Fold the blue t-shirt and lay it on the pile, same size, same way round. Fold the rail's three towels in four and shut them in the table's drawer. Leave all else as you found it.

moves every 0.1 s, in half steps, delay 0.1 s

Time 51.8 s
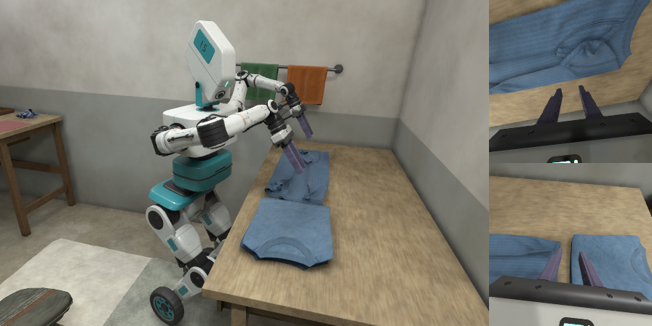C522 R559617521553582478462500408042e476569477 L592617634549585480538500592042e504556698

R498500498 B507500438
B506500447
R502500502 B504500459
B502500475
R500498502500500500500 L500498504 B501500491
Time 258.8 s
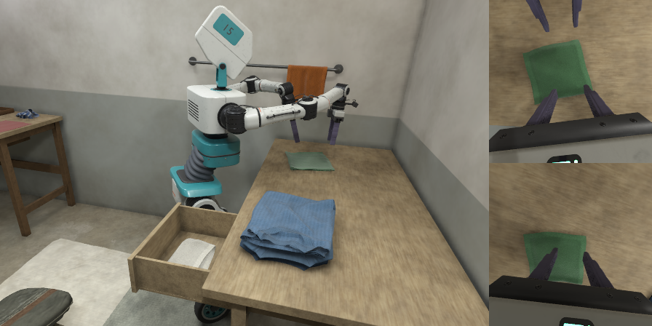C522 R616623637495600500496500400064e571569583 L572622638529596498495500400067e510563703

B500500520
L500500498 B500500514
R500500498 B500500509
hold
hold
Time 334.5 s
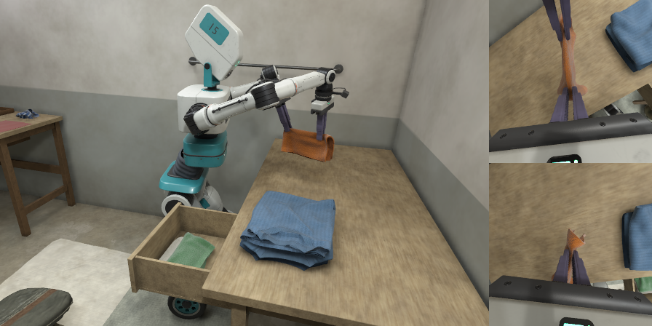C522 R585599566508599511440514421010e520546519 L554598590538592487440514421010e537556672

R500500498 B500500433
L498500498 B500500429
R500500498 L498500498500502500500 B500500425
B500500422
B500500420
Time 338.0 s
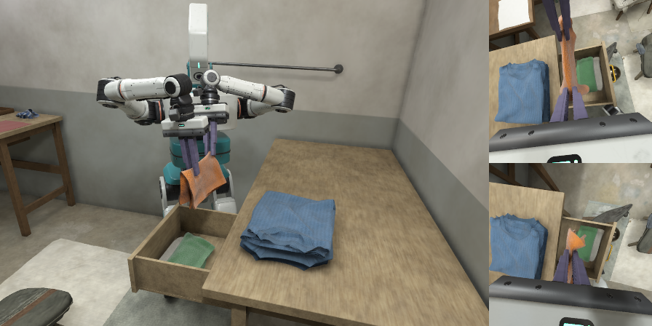C522 R465599467514599497403514521010e392546507 L474598505504592460403514522011e540556553

hold
hold
hold
hold
hold
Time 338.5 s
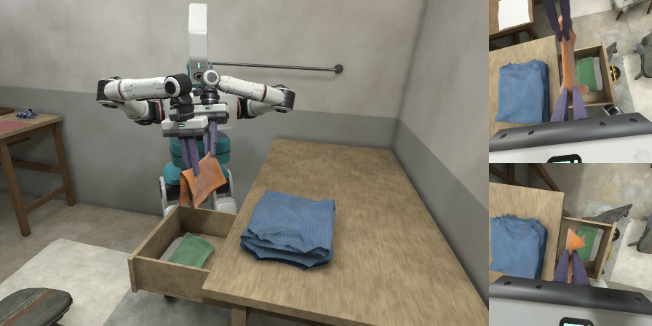C522 R465599467514599497403514521010e392546507 L474598505504592460403514522011e540556553

hold
hold
hold
hold
hold
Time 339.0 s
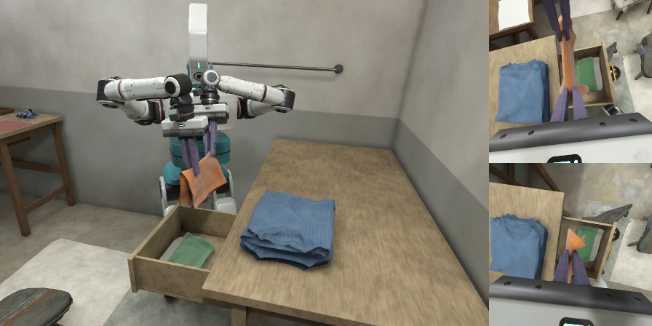C522 R465599467514599497403514521010e392546507 L474598505504592460403514522011e540556553

hold
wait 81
R500520498 L500522500500500498500
R500544498500502498500 L500544498
R500562496498502496500 L500560496498502496500
R500568496498502496500 L502568496
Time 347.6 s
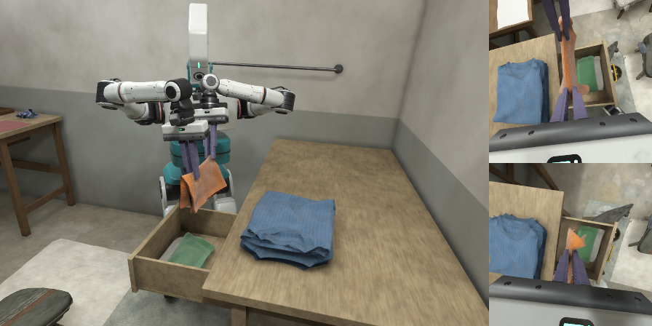C522 R465604467514599497403514521010e391548507 L473602505505592460403515522011e540558552

R500574496500502496500 L502576498500500496500
R502578494500502496500 L502580498500500496500
R502580494498502496500 L500580498
R502576496498502496500e488528493 L502578498500502496500
R502570496498502496500 L506572498
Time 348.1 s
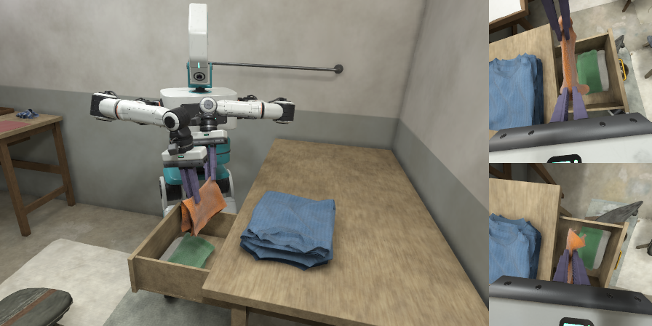C522 R465625466518598496404518522010e387558504 L474623504508591460404518522010e541568550

R504564496498502494500 L506564498498500496500
R508558496497502490500 L510558499497500490500
R512552497495500484500 L512552497497500484500
R518546495495500482500 L518548495497500482500
R524544493495500482500 L524544495495500482500
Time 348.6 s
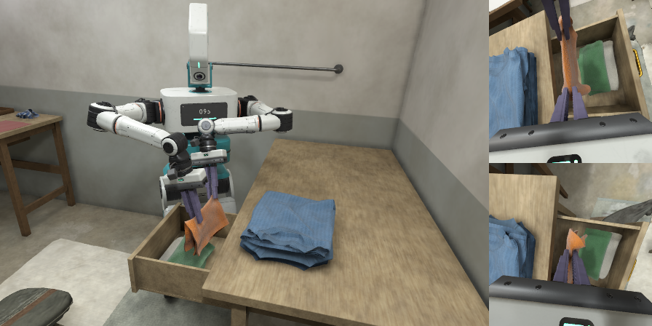C522 R467642465525597494406526522010e383566502 L476641503515589458406526522010e539575549

R526540494495500482500 L526540496495500484500
R524534493495500482500 L524534495497500484500
R522528493497500484500 L522530495497500484500
R520524493497500484500 L522526495497500484500
R520522493495500486500 L520522495497500486500
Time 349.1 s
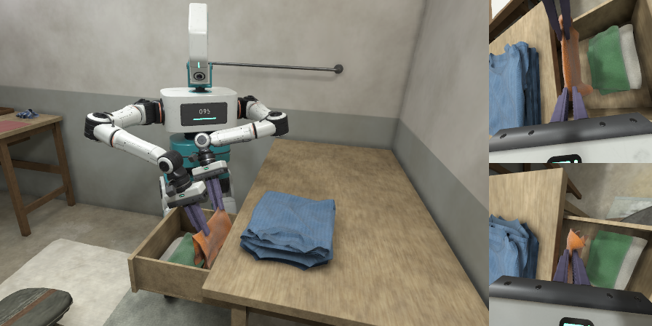C522 R474653464540591491411541521010e381575502 L483652501529584455412542521010e535579547

R518520495495502486500 L518518497497500488500
R514518497497502486500 L514518499497500488500
R508516496497500486500 L508518498497500488500
R500514498 L500516500498500492500
R492512502e492502502 L492514504500500496500
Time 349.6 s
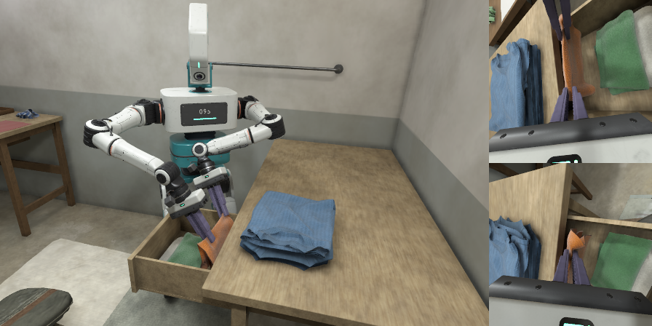C522 R478659463552585488418553520009e378581502 L487658500539578452417553519010e531581546

R484512505e486500503 L484512505
R476512505e480502505 L478512507
R472512504e473502508 L471512508
R472512506e473502508 L471512508
R470516506500500504500 L469516508502500504500
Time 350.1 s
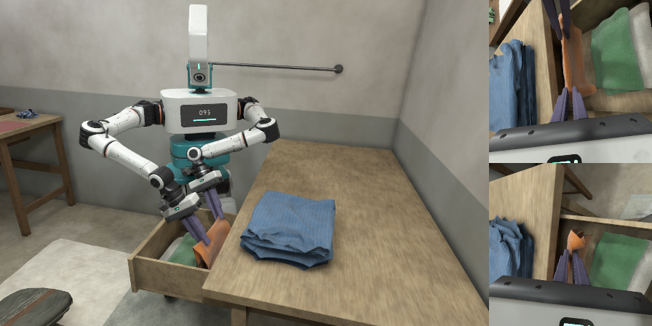C522 R473662464553584488418554519009e374582503 L482661502541578452418554519010e525584544

R467520508502500508500 L467518508504500508500
R465516508503500510500 L465516508501500510500
R461518508503500510500 L461518510501500512500
R461520508501500510500 L459518510503500512500
R461520508501500510500 L461518510503500510500
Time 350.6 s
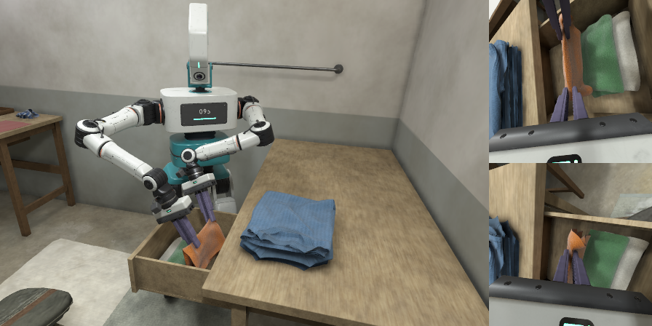C522 R463667466546588489414547520009e369581505 L472666504534582453414547520010e520589544

R461520510503500514500 L463522510503500514500
R461522510505500520500 L461522510505502518500
R463524508505500522500 L463522510505502520500
R464524506505500522500 L463524510505500522500
R465522508505500522500 L465522508505500522500
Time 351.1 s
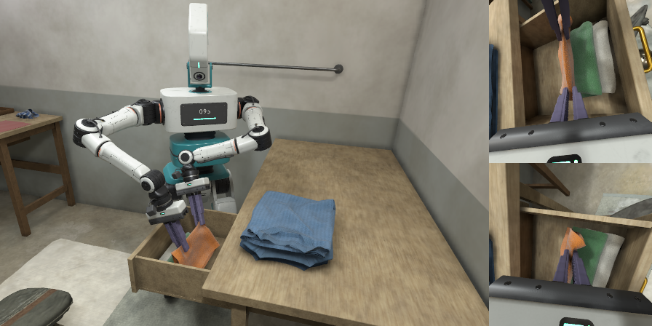C522 R453673469533594492408534521009e369581505 L462672506522587456409534522010e519593545

R469520508505500520500 L469520508505500520500
R472518506505502518500 L473518508505500516500
R474516504503500516500 L476516507503500514500
R476514505503500514500 L476514507503500514500
R478514505503500512500 L478514507503500512500
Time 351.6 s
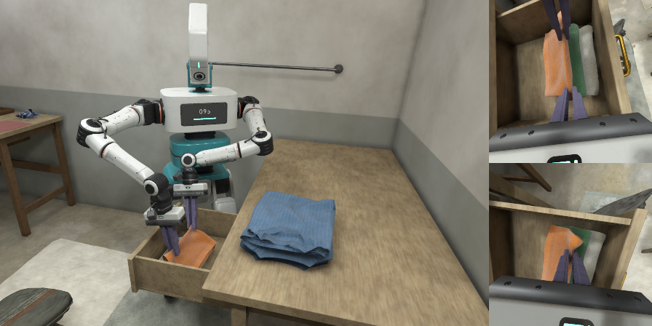C522 R445678470517599496404517523009e373580504 L454677508507591460404517523010e522599546

R480514505501500512500 L480512505503500512500
R482512505501500514500 L482512505503500512500
R484510503503500514500e524492493 L484510505503500512500
R486508501503500512500e524492493 L488508503503500512500
R492504502502500508500e514498497 L494504502
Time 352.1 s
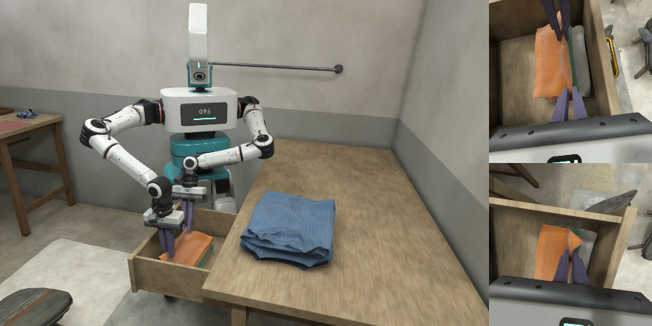C522 R440682472505600499403505523009e377580503 L449681510496593462403505523010e524602548

hold
hold
hold
hold
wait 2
R498502500500500502510 L498500502500502502510
